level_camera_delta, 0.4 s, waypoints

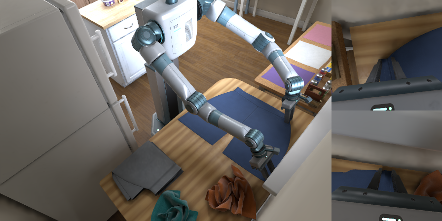R 397 1083 415, 39 82 -41, -72 0 -69, 35. L 603 1085 771, 14 98 -14, -72 0 -69, 36. Base. Camera 1882, -9 76 64, 99 12 0

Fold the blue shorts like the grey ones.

R505503506500500500488 L494503494500500501488
